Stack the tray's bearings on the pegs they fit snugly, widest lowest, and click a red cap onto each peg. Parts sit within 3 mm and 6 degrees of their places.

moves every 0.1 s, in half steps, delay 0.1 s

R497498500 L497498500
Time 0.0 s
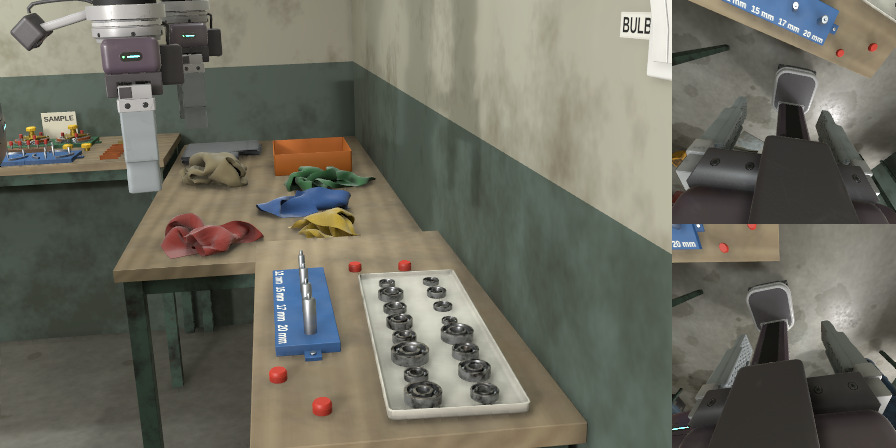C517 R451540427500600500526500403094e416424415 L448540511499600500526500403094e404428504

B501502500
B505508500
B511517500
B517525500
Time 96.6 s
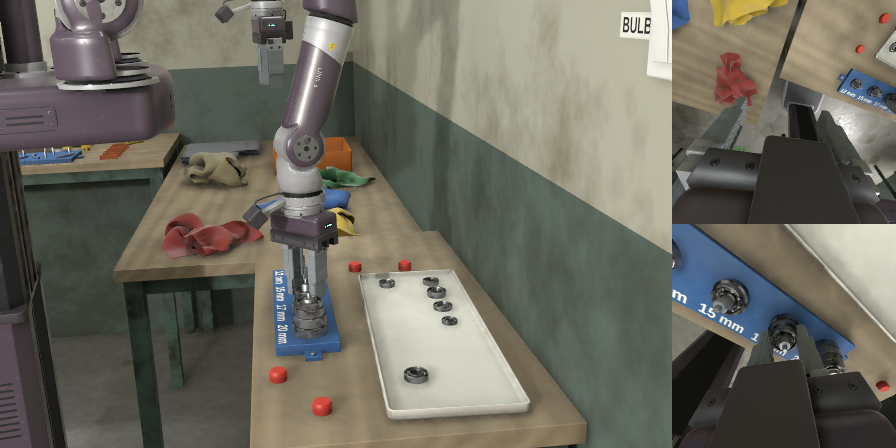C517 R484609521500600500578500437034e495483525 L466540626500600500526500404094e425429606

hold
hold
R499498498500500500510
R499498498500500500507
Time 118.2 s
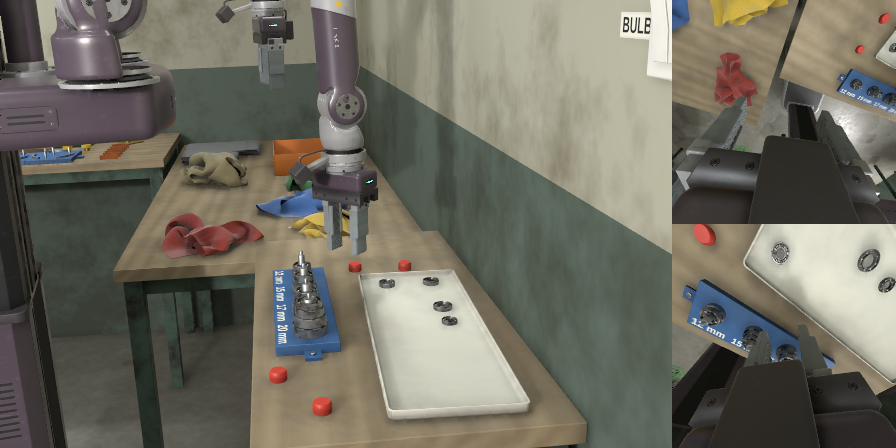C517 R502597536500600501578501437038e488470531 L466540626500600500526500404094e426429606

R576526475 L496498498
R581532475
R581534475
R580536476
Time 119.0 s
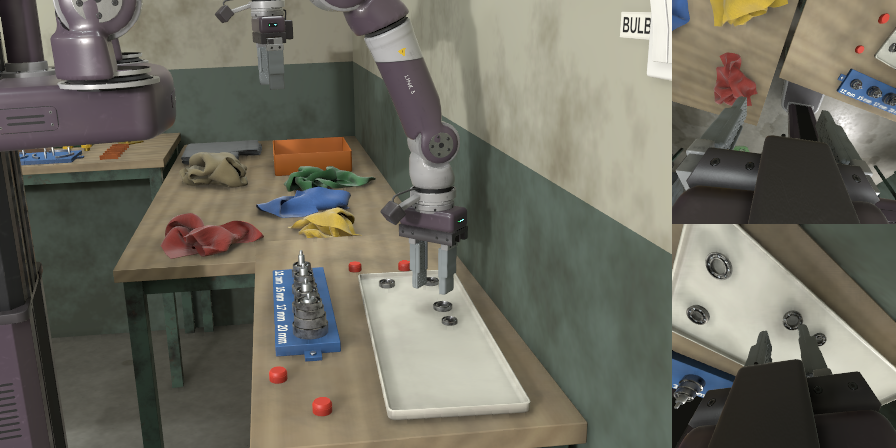C517 R535611526500600501578501437038e499492519 L466540626500600500526500404094e425429606

hold
hold
hold
R501512502
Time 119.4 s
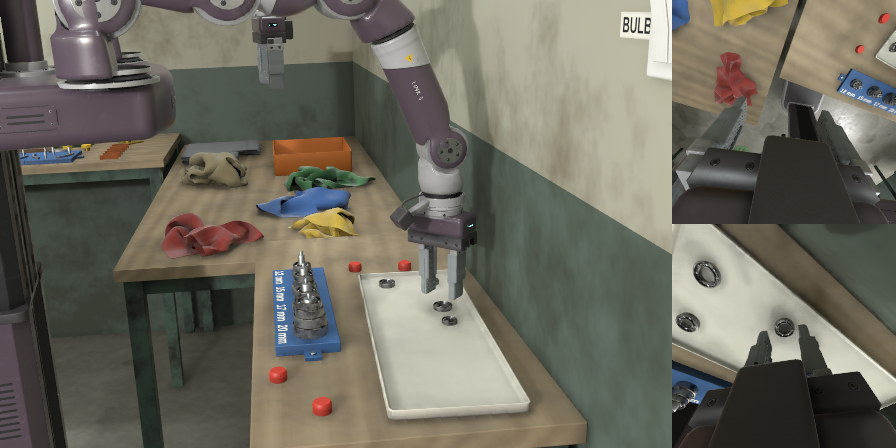C517 R537612525500600500578500437038e501495518 L466540626500600500526500404094e425429606

R504528502
R503526500
R500516500
R497508500
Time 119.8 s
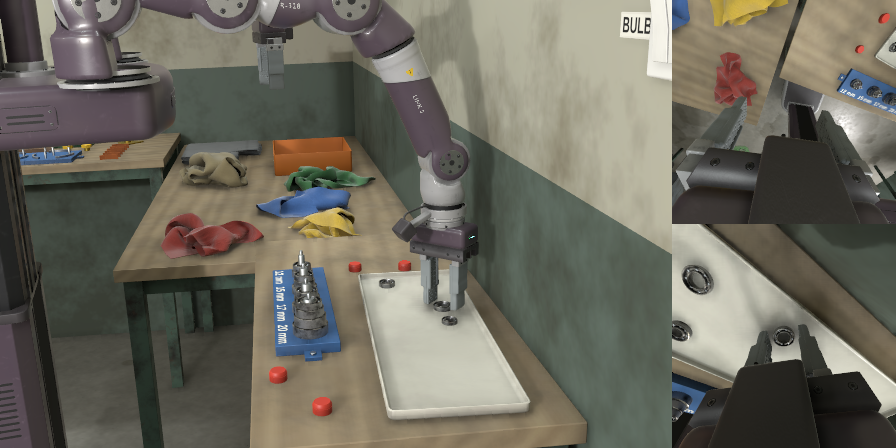C517 R537617526500600500578500437038e501500518 L466540626500600500526500404094e425429606

hold
hold
hold
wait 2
R499498498500500500479
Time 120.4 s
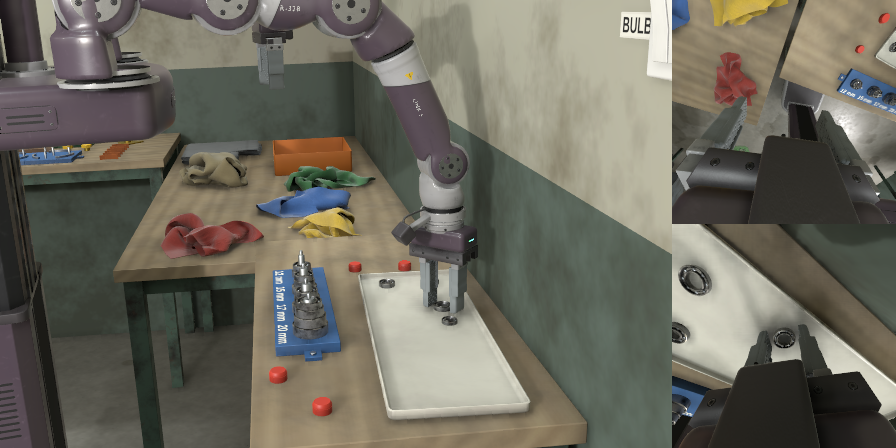C517 R537618526501600500578500437038e501501518 L466540626500600500526500404094e425429606

hold
hold
hold
R492488499
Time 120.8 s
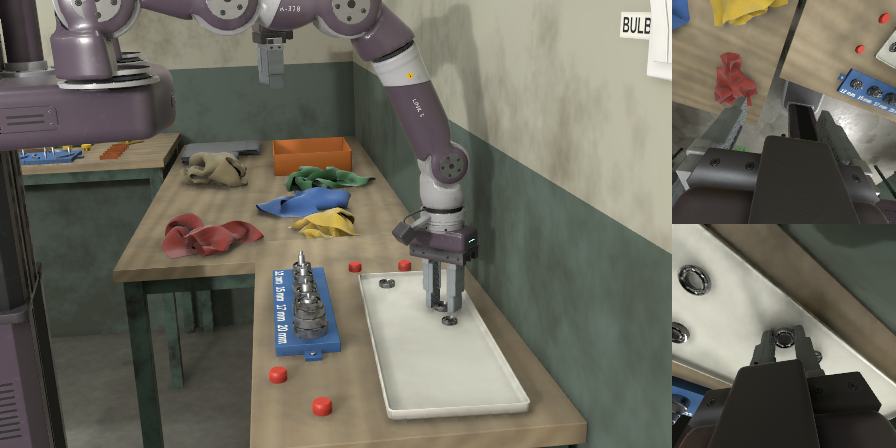C517 R537618525501600500578500437028e501501518 L466540626500600500526500404094e425429606

R483468499
R461454497
R429452495
R407454493
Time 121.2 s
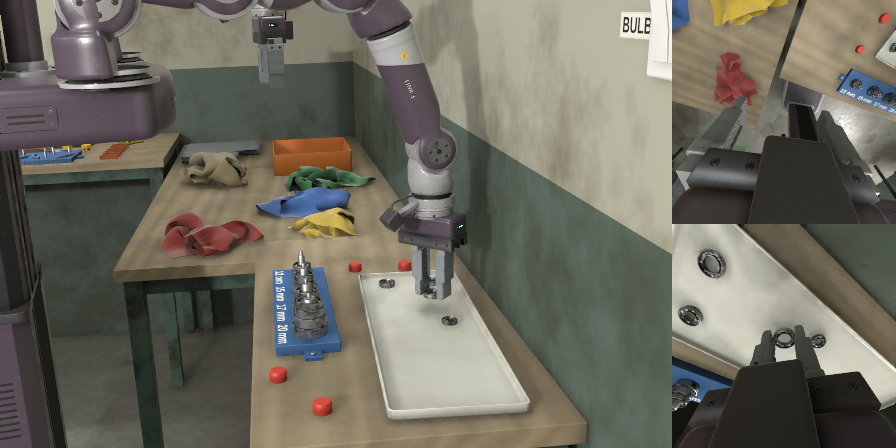C517 R531611525501600501578499437028e501493519 L466540626500600500526500404094e425429606

R400458491
R397464491
R397468491
R397474491
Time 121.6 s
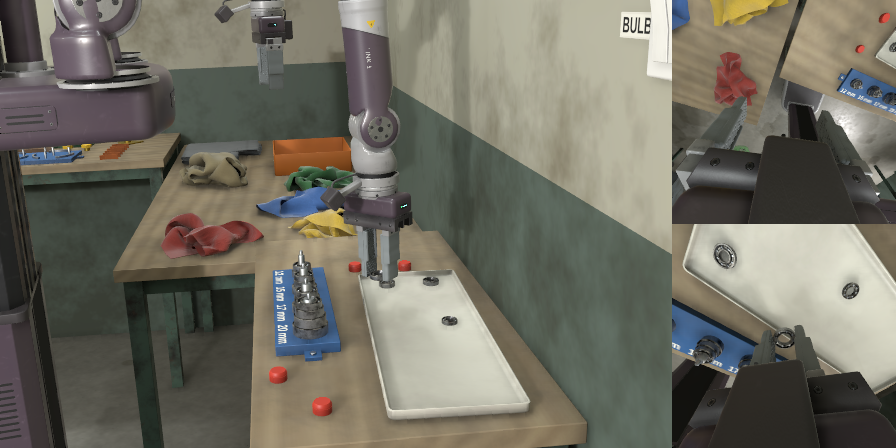C517 R510602523502600500578499437028e498477520 L466540626500600500526500404094e425429606

R396478492
R404488493
R424504494
R449510496
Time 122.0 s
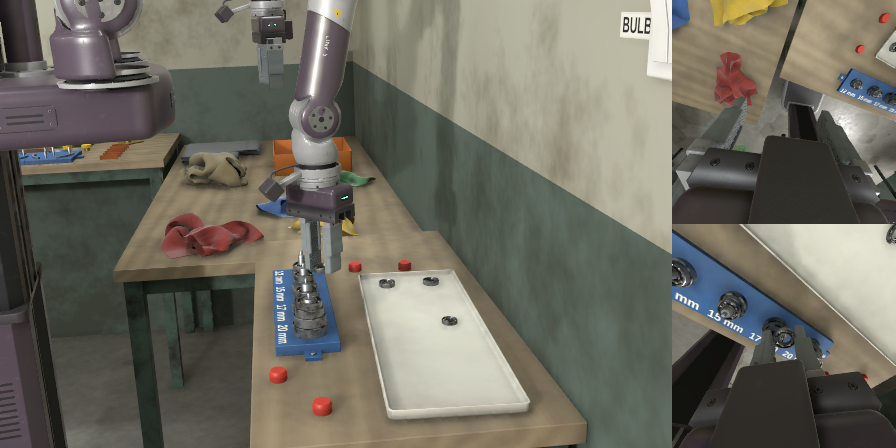C517 R489599522501600500578499437028e494472524 L466540626500600500526500404094e425429606

R479506497
hold
R499498498
hold
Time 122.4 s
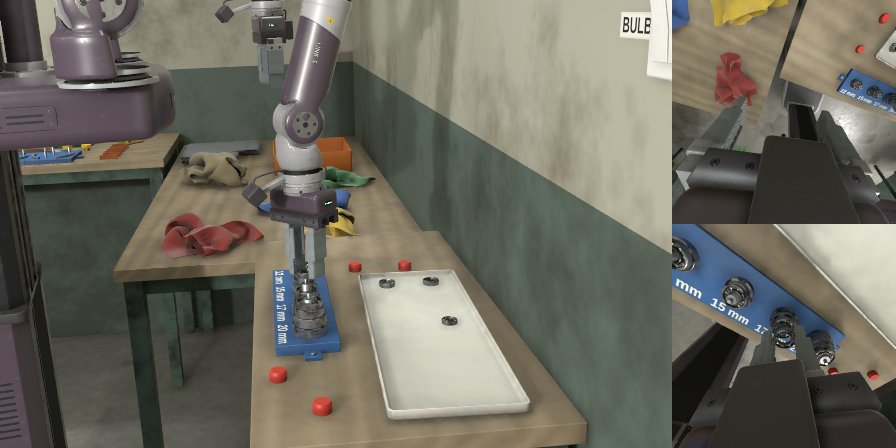C517 R484600521500600500578500437028e494474525 L466540626500600500526500404094e425429606

R496504498
R496516498
R497522500
R499522498
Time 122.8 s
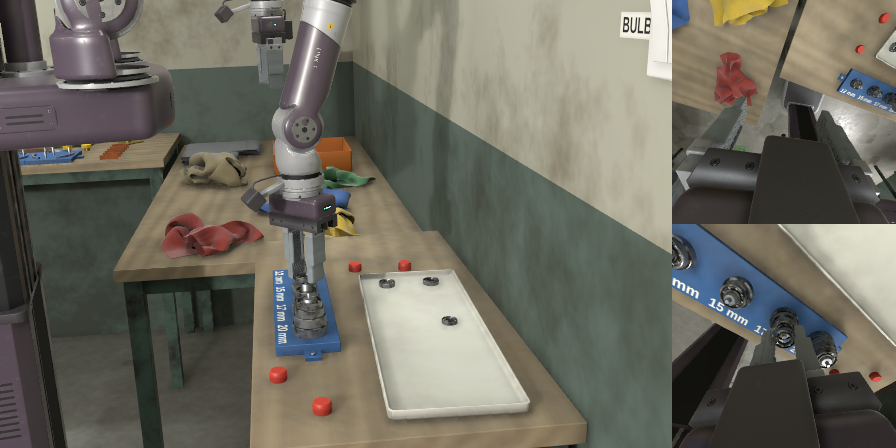C517 R484603521501600500578500437028e495476525 L466540626500600500526500404094e425429606

R499520498
R499520498
R497522500
R499520498
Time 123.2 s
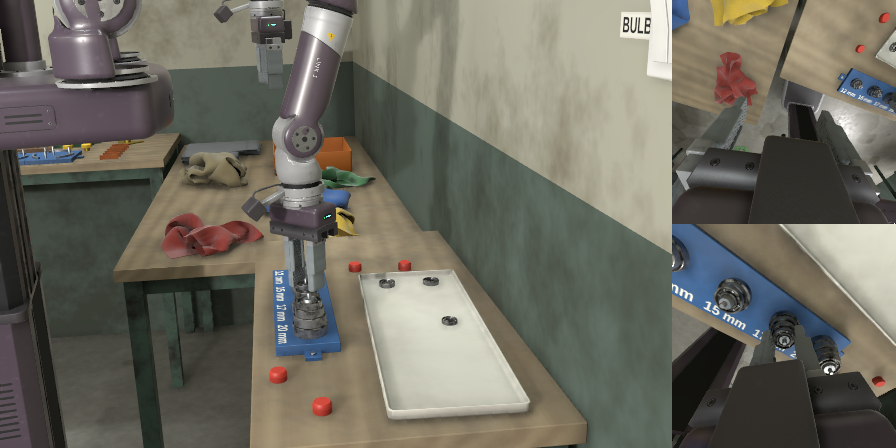C517 R484606521501600500578499437029e496480525 L465540626500600500526500404094e426429606

R499512498
R499502498
R499498498
hold
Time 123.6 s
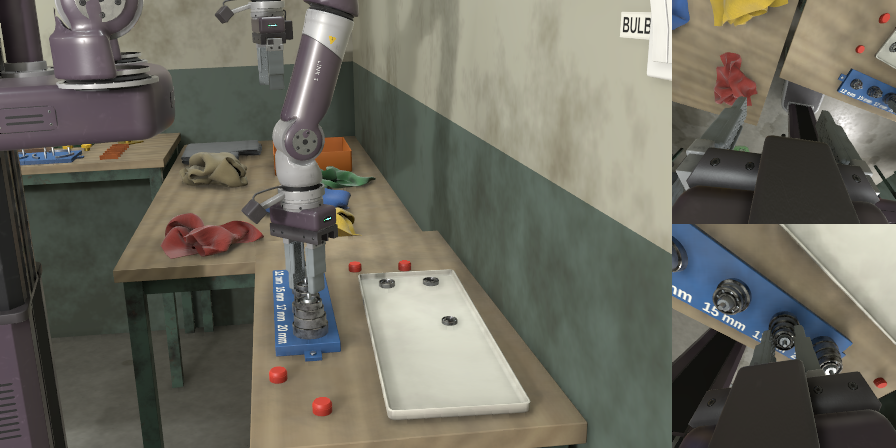C517 R484606521501600500578500437028e496481526 L466540626500600500526500404094e426429606

hold
R499498498500500500510
R499498498500500500506
hold
hold
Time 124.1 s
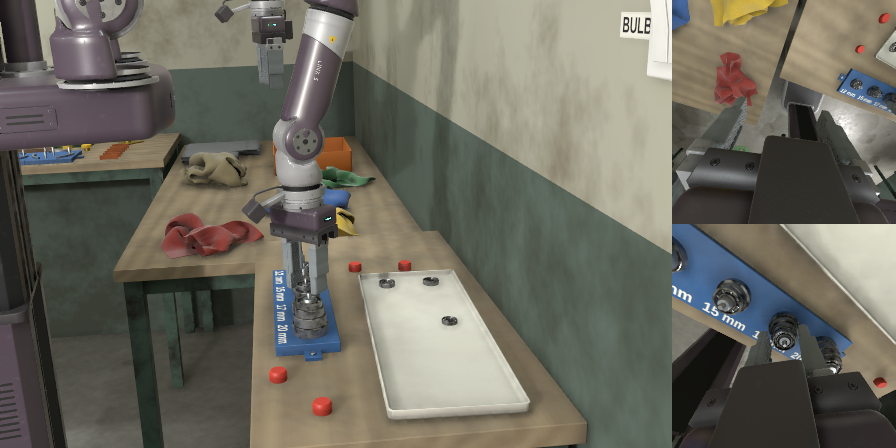C517 R484606521500600500578500437034e496481526 L466540626500600500526500404094e425429606

R497496500
R497486500
R497478497
R497482497
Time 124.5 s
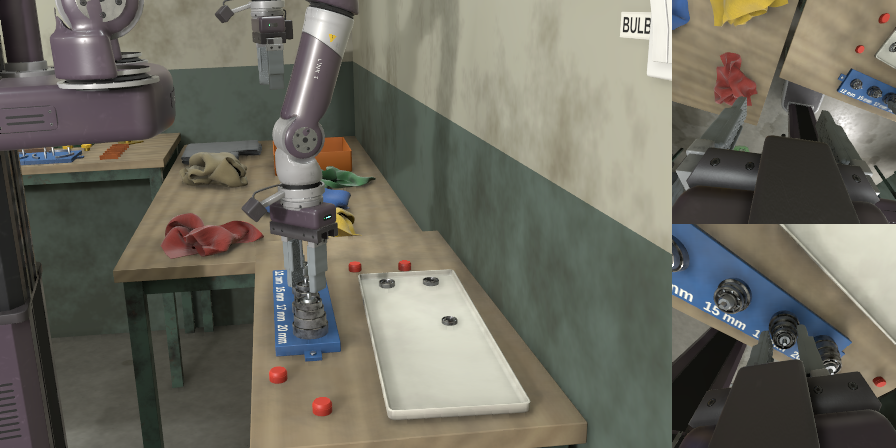C517 R484605521501600500578500437034e495479526 L466540626500600500526500404094e425429606

hold
hold
hold
R497500500500500500487
hold
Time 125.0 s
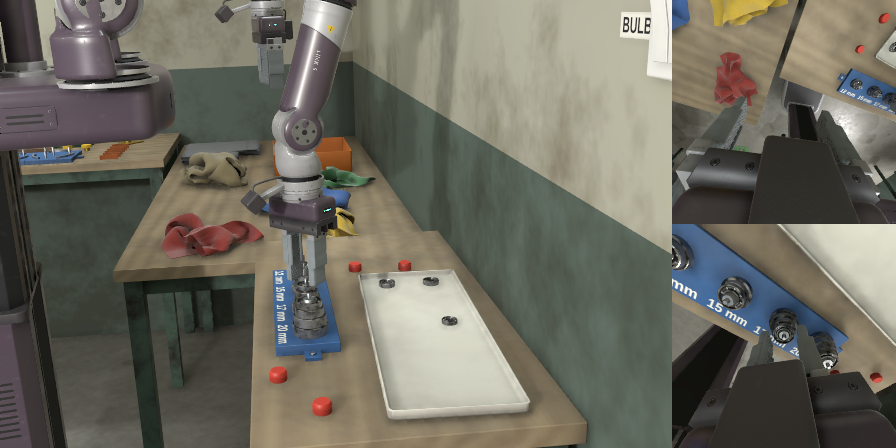C517 R484603521500600500578500437034e495477525 L466540626500600500526500404094e425429606

hold
hold
R499504498
R499512498
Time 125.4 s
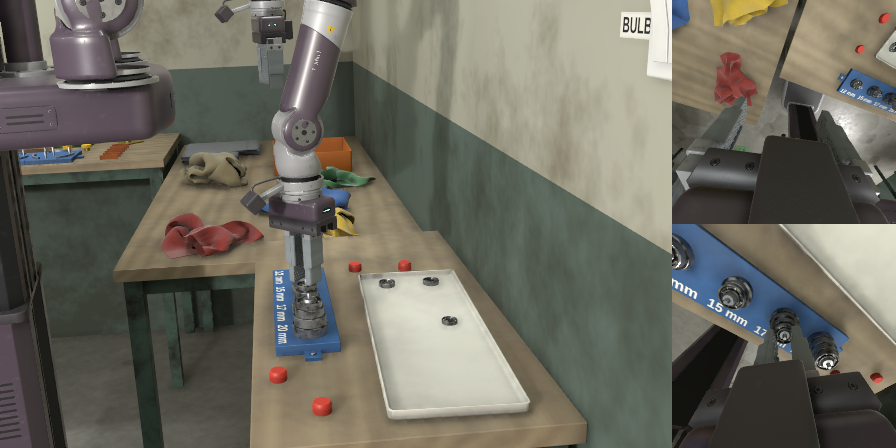C517 R484603521500600500578500437021e495477525 L466540626500600500526500404094e425429606

R499516498
R500518500
R500522500
hold
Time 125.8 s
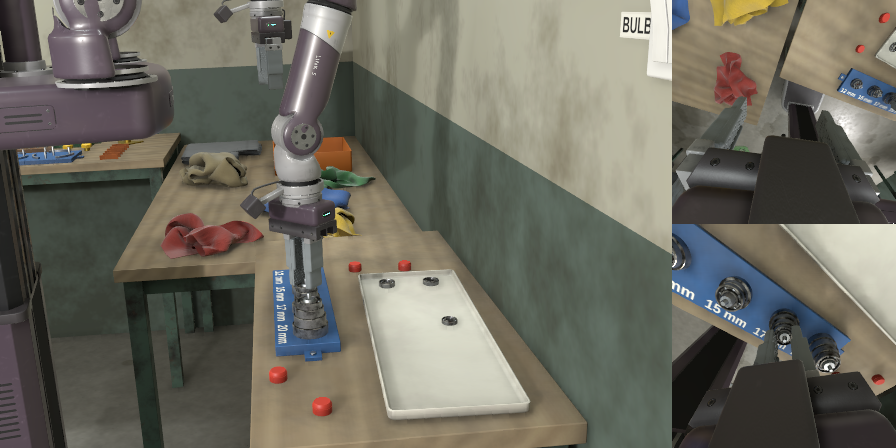C517 R484605521501600500578500437021e495479525 L465540626500600500526500404094e426429606

R499514498
R502500499
hold
hold
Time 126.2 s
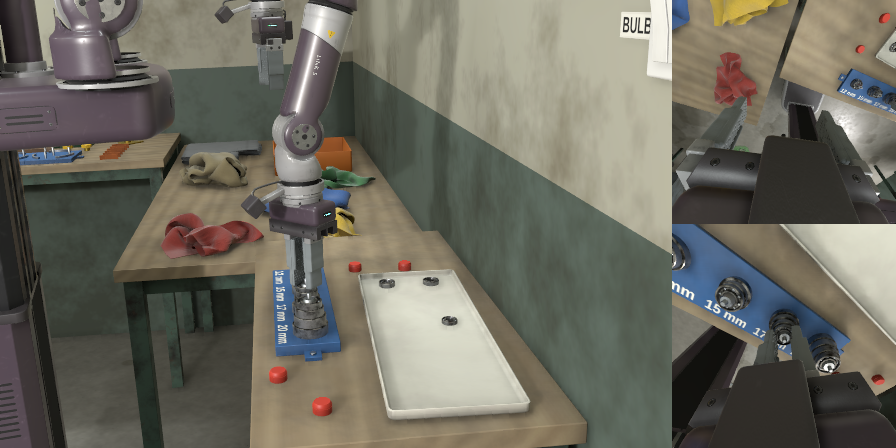C517 R484605521500600500578500437021e495479525 L466540626500600500526500404094e426429606

hold
hold
R522484523500500500515
R549470548
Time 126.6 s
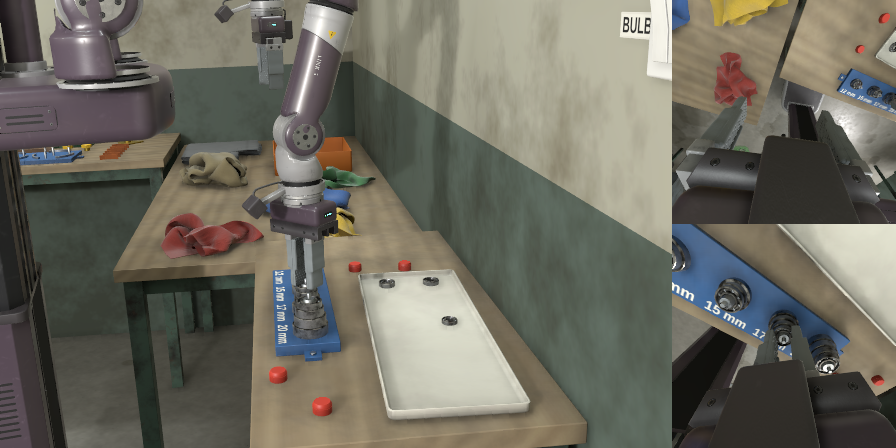C517 R484604521500600500578500437021e495479525 L466540626500600500526500404094e425429606

R562482560
R566500565
R567512566
R567518563
